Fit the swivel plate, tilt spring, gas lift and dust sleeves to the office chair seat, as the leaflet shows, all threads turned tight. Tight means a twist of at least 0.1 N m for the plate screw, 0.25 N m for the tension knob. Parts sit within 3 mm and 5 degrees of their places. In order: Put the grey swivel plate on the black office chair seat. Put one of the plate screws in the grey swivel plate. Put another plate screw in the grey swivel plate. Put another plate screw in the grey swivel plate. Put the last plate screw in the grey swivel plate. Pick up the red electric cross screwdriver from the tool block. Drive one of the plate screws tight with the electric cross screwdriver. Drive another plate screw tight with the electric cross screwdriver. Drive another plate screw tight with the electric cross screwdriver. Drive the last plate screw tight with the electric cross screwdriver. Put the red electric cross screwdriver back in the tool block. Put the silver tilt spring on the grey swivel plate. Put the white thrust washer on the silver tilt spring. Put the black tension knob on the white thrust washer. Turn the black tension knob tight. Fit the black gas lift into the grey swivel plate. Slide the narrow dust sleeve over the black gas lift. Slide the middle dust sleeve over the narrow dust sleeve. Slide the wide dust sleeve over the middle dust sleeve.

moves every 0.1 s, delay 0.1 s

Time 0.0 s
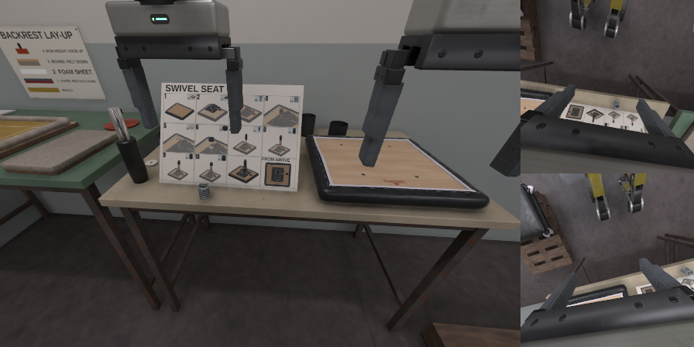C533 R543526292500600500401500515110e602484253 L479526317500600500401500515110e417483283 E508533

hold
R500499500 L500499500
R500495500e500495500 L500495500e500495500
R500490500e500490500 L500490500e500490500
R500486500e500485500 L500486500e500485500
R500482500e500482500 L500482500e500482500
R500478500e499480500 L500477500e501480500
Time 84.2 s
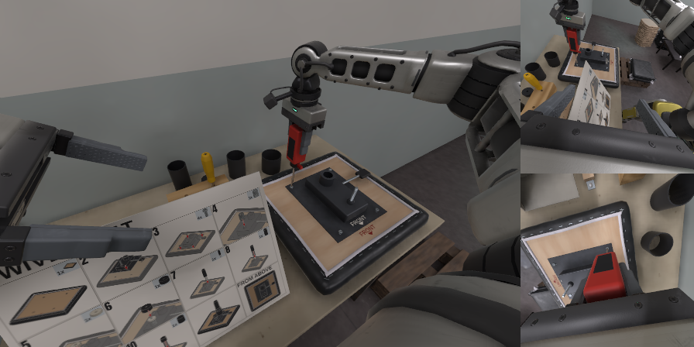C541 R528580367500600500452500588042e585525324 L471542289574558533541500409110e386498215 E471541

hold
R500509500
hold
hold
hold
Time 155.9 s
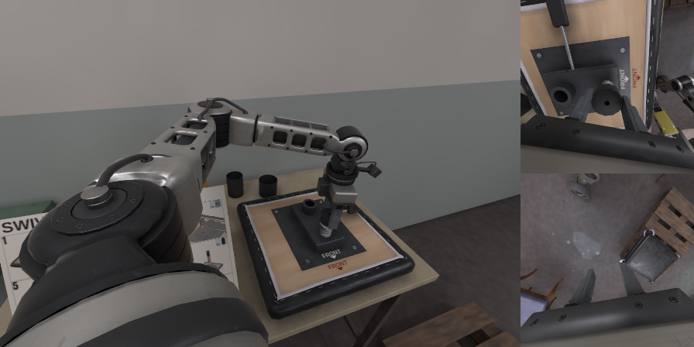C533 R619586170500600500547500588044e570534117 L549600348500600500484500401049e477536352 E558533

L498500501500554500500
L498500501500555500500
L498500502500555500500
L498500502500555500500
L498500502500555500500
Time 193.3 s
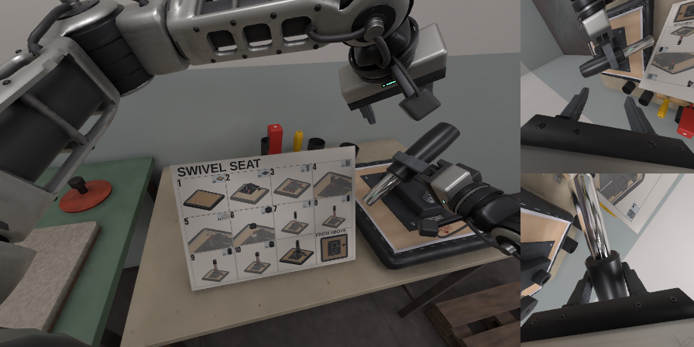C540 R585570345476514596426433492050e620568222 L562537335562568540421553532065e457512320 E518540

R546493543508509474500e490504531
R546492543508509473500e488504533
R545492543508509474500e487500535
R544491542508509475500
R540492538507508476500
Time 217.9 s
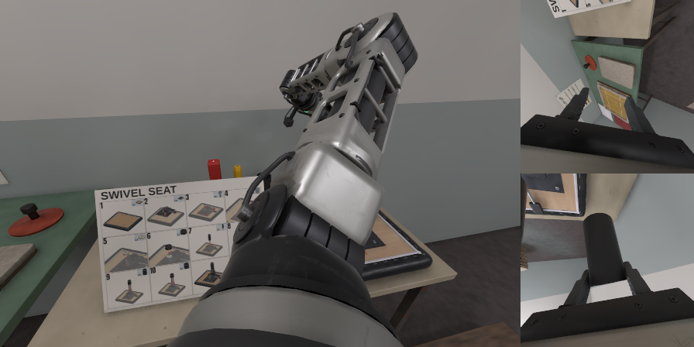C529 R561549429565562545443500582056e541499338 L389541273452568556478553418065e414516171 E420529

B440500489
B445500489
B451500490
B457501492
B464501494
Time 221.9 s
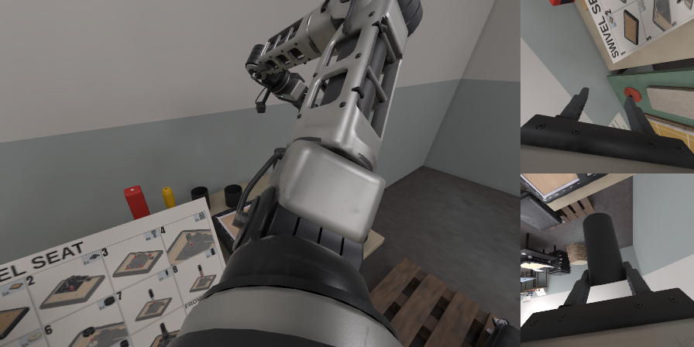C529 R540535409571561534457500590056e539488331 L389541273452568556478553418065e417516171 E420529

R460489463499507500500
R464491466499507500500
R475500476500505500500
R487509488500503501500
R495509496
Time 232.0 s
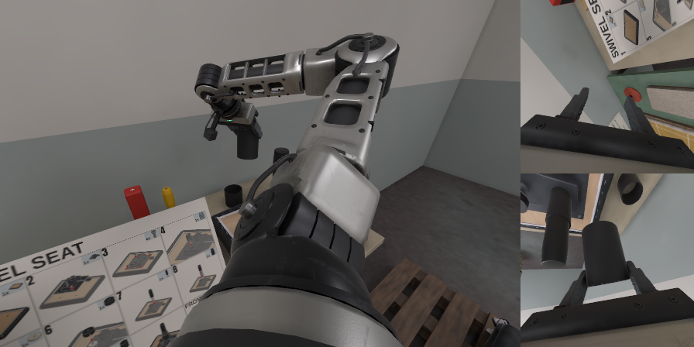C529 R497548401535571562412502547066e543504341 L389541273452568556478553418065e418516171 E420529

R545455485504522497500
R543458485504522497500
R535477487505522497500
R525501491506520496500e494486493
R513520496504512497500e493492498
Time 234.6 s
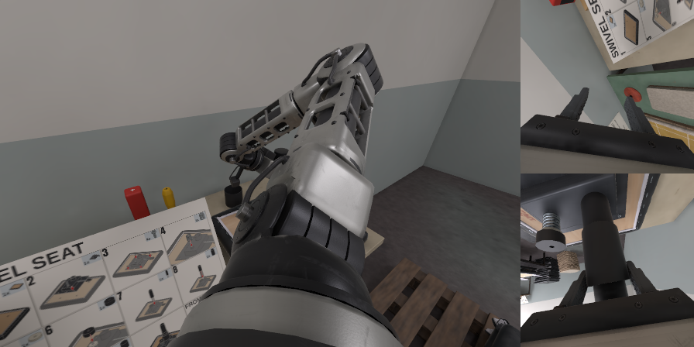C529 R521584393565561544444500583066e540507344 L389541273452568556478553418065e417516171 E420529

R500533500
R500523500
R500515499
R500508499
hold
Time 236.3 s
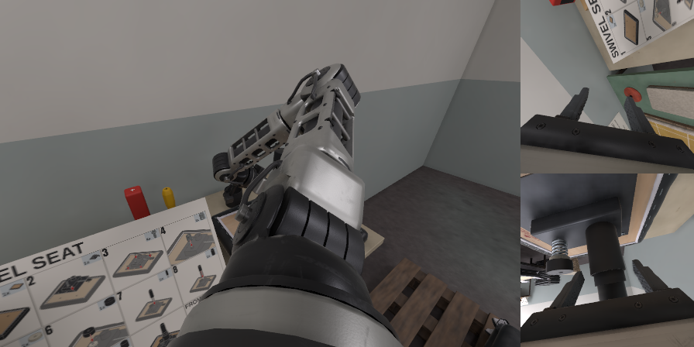C529 R515593389565562544444500583088e534514350 L389541273452568556478553418065e417516171 E420529

R460508509500496500500e482533514
R453514515500495500500
R451515518500494500500
R453516525500493500500
R458517533500492500500
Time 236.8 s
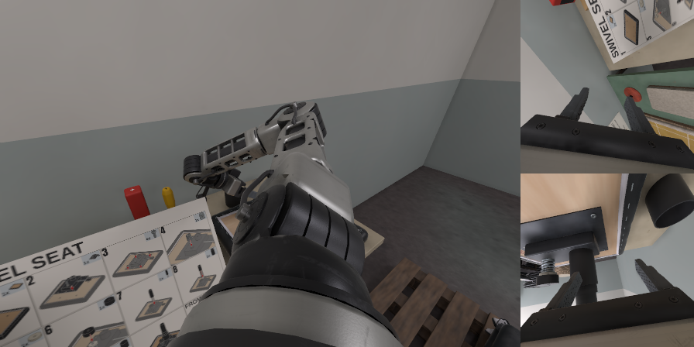C529 R492597396561562549437500577096e524531356 L389541273452568556478553418065e417516171 E420529

R468517542501492500500
R477516548501493500500
R484515551501493500500
R489514550501493500500
R493510541501494500500
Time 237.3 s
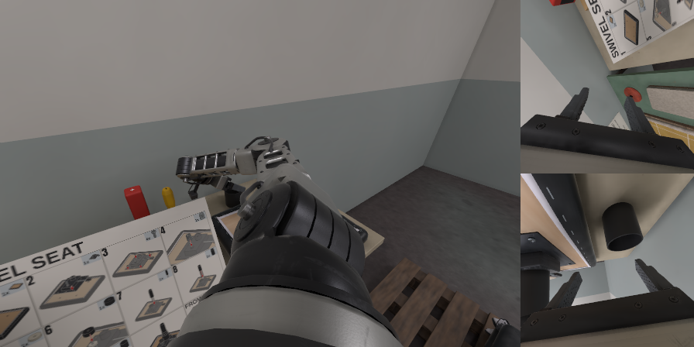C529 R478606420555562556428501569096e510550356 L389541273452568556478553418065e417516171 E420529

R495506529501495500500
R497503516
hold
R500499502
hold
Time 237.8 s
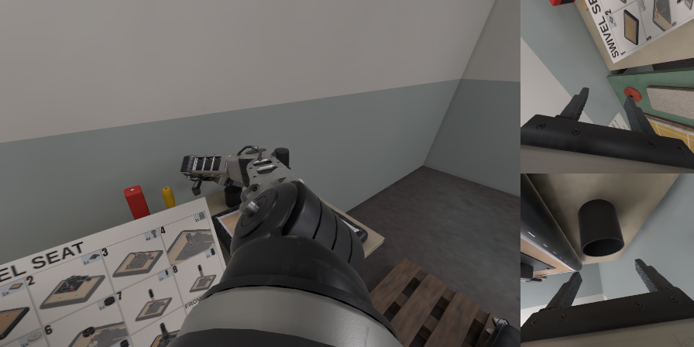C529 R476609430552561559425501566096e502555355 L389541273452568556478553418065e417516171 E420529

R501502501
R500513501
R500525501
R500528501
R500525500
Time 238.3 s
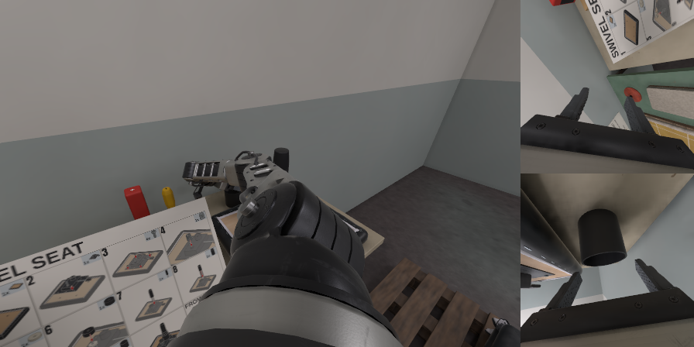C529 R476616431552561560424500566096e500558354 L389541273452568556478553418065e418516171 E420529

R500519500
R500513500
R500506500
hold
R500500500
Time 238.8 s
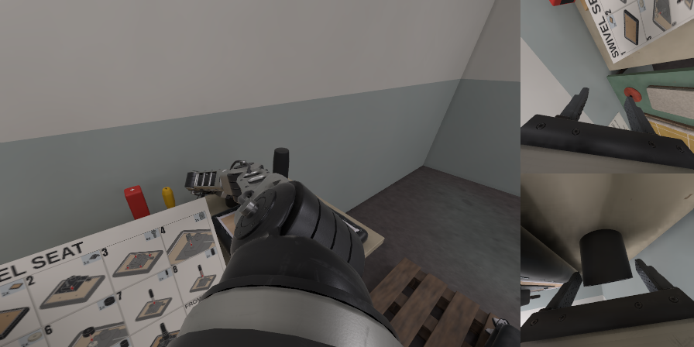C529 R476624431552561560424500565096e496563351 L389541273452568556478553418065e417516171 E420529

R500500500500500500460
R500500500500500500460
R500500500500500500460
R500500500500500500490
R500500500500500500490
R500500500500500500490
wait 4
R500496500
R500489500
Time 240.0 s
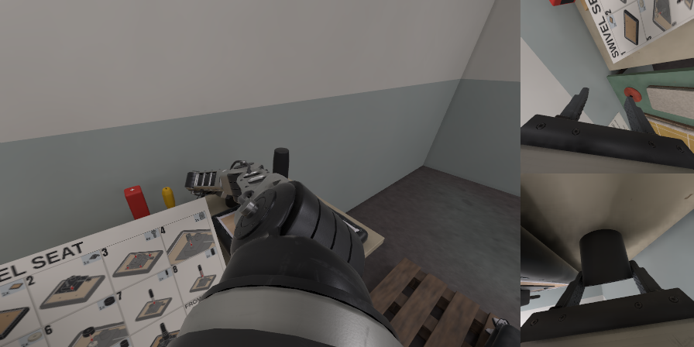C529 R476624431552561560424500565075e496563351 L389541273452568556478553418065e417516171 E420529

R502473498
R505458496
R512449491
R516446487
R519445485
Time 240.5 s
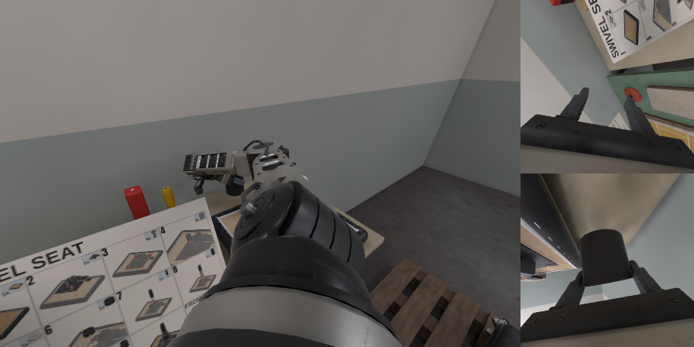C529 R479604428551561560424500565075e507552356 L389541273452568556478553418065e417516171 E420529

R519445484
R519444484
R519444485
R519445485
R519445484
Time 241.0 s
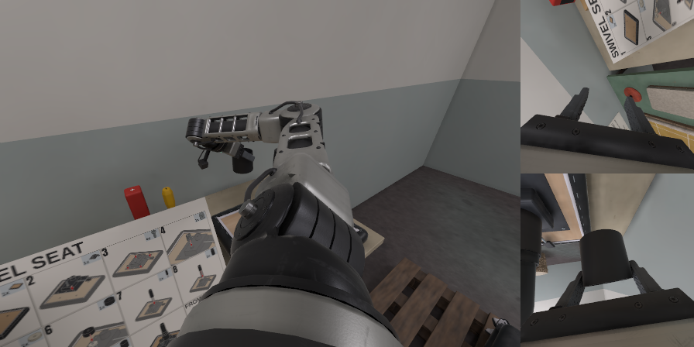C529 R490574419551561560424500565075e524531356 L389541273452568556478553418065e417516171 E420529

R521447482e527476488
R525450480e529473484
R531456476e531458475
R535462471e531446464
R538469466e533453458
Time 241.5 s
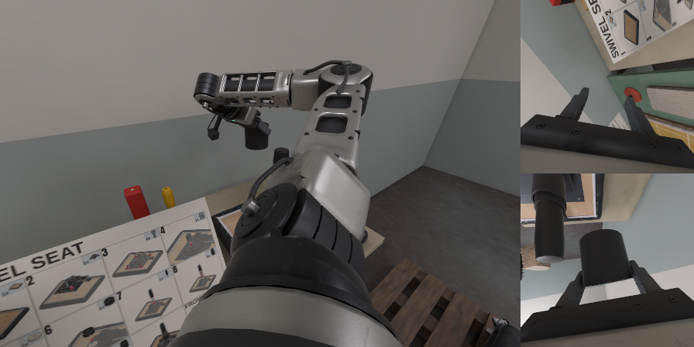C529 R504547408552561560424500565075e539513347 L389541273452568556478553418065e417516171 E420529

R539477466e535471459
R532491473499501501500
R522506482
R511522491
R504535497
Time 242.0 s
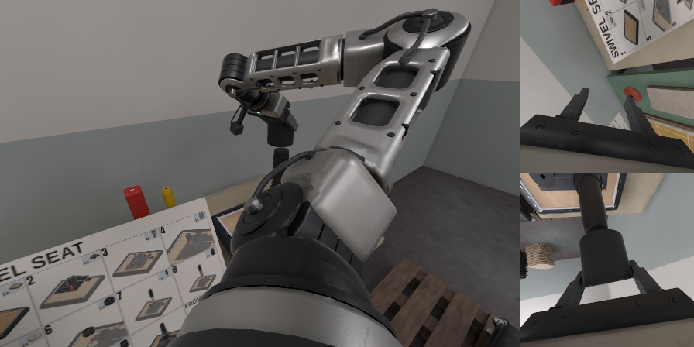C529 R520542393552561560424500566075e555499329 L389541273452568556478553418065e417516171 E420529

R500543500
R499546500e496512513
R500547500e493511514
R500546500e489506513
R500539500
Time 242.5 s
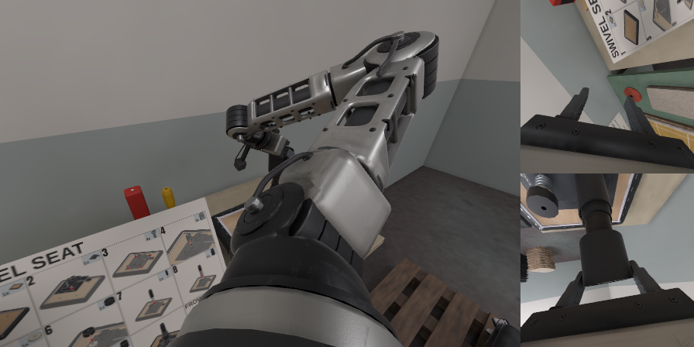C529 R520567393552561559425500566075e553504334 L389541273452568556478553418065e417516171 E420529

R499529500
R500516500
hold
hold
hold
hold
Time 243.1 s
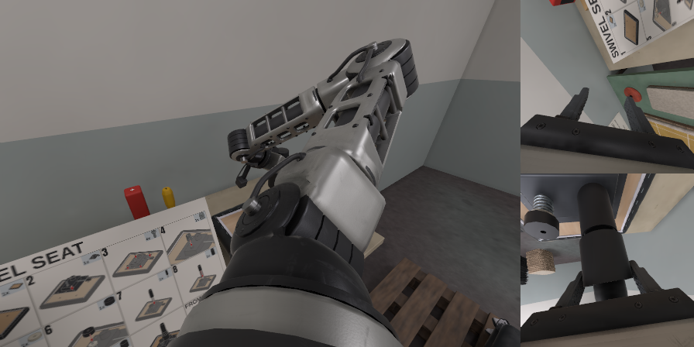C529 R520577393552562559425500566075e550506338 L389541273452568556478553418065e417516171 E420529

R500502501501500499500
R501506501
R501511501
R500516500
R500525500
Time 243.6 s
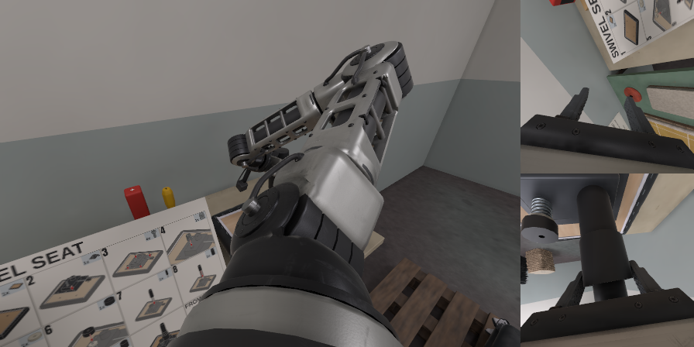C529 R521581394552561560425500566075e548507339 L389541273452568556478553418065e417516171 E420529

R500533500
R500538500
R500538500e488519514
R499529500
R499519500
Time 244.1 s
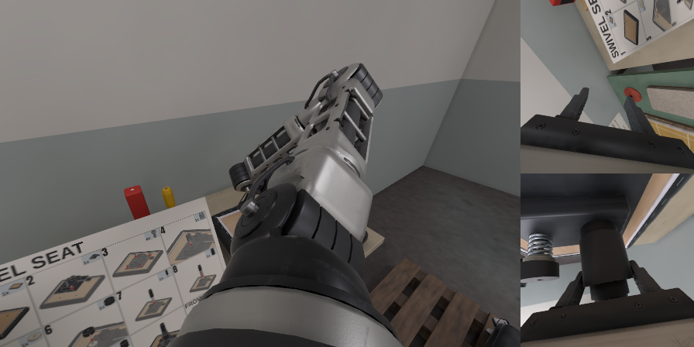C529 R521599394552561560425500566075e542514346 L389541273452568556478553418065e417516171 E420529

R500509499
hold
hold
hold
R500500500500500500521
hold
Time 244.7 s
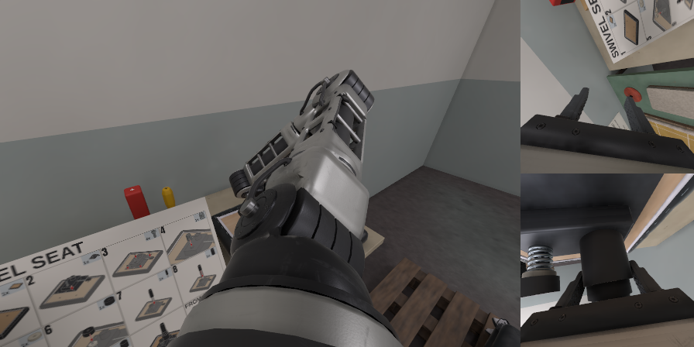C529 R521602393552561560425500566075e540517348 L389541273452568556478553418065e417516171 E420529

hold
hold
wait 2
R494493493
R489487487
R487484485
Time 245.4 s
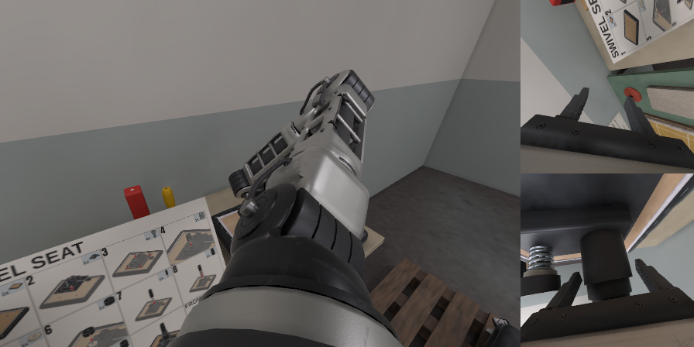C529 R519601392552561560425500566096e540517348 L389541273452568556478553418065e417516171 E420529

R487483486
R489475488495500504500
R490466491491500508500e524486482
R483463486488500510500
R473465480487500511500
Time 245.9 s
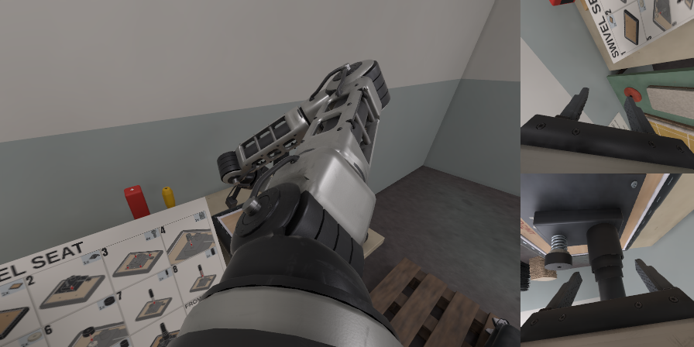C529 R513588385548568556425500566096e546512343 L389541273452568556478553418065e418516171 E420529

R469466477487500511500
R468466477486500511500
R469466477486501511500
R470468478487501511500e493494502
R476474483490500508500e492485499
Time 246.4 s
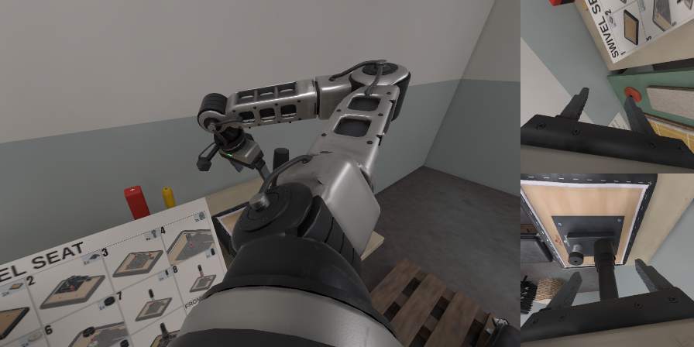C529 R497569373531588536424500566096e550513341 L389541273452568556478553418065e417516171 E420529

R483482488493500506500e493486498
R491491494e497492498
hold
hold
R500500500
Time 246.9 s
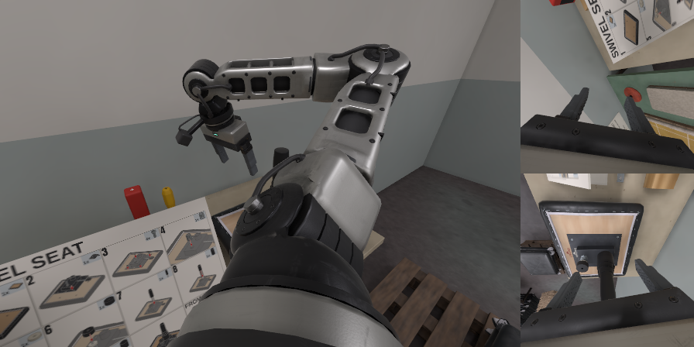C529 R489560367523594526424500565096e547508340 L389541273452568556478553418065e417516171 E420529

hold
hold
hold
hold
hold
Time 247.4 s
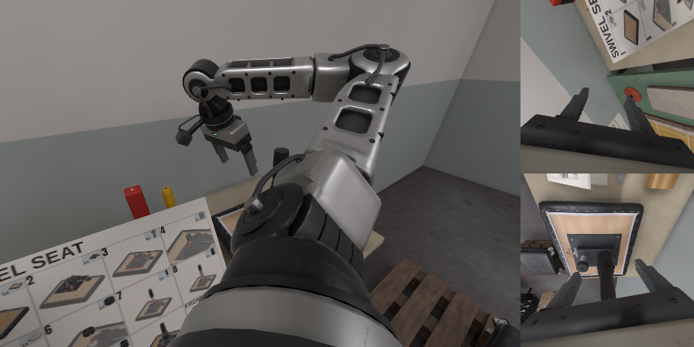C529 R489560367523594526425500566096e547508340 L389541273452568556478553418065e417516171 E420529

hold
hold
hold
hold
hold
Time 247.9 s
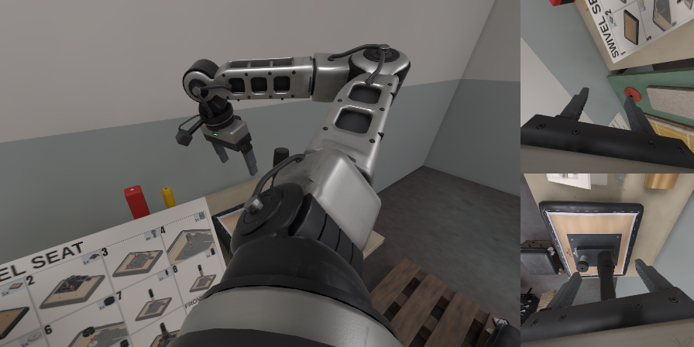C529 R489560367523594526425500566096e547508340 L389541273452568556478553418065e417516171 E420529

done
